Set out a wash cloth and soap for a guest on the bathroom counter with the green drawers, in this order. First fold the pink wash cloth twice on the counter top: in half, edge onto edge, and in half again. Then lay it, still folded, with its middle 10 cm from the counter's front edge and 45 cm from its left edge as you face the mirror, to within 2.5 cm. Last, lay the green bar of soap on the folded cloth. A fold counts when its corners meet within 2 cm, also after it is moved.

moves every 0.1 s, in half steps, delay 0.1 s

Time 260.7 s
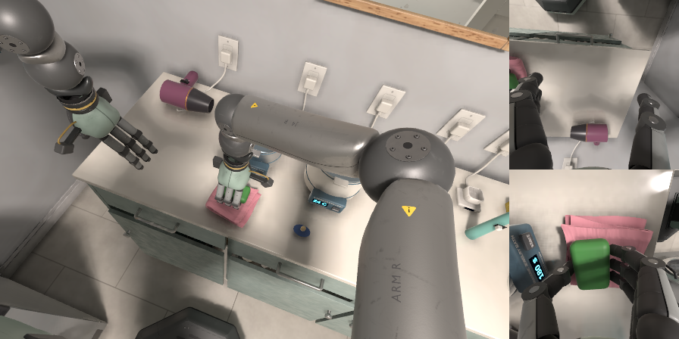C557 R501663339500600500467500406046t500464645i523528647m500528647r477528646e550561292 L430628345502599510406498533126t500576645i523421644m500416642r477410638e363537313

hold
R504498497
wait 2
Rt500520495i500490498m500490498r500490498
Rt500511497i500498499m500498499r500498499
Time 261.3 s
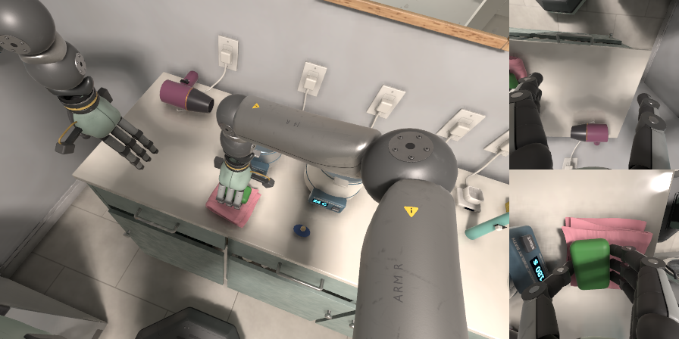C557 R501663339500600500466500406046t500464645i523528647m500528647r477528647e550561292 L430628346502599510406498533126t500576645i523421644m500416642r477410638e363537313

Rt500497500i500510500m500510500r500511500
Rt500489500i500517500m500517500r500517500
Rt500486500i500517500m500517500r500517500
Rt500489500i500511500m500511500r500511500
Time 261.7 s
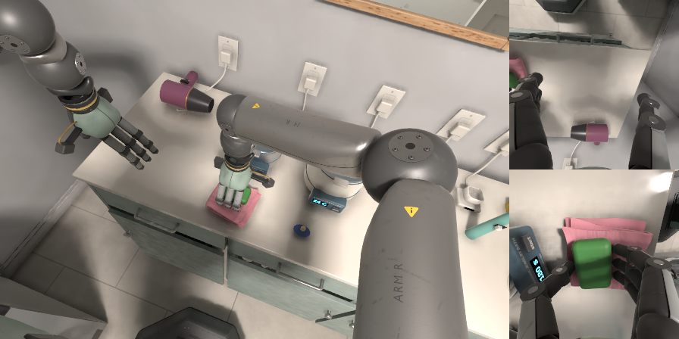C557 R501663339500600500466500406067t500457645i523542647m500542647r477542647e550561292 L430628345502599510406498533126t500576645i523421644m500416642r477410638e363537313

Ri500504500r500504500
Rt500498500m500501500
R502488498
R502454498
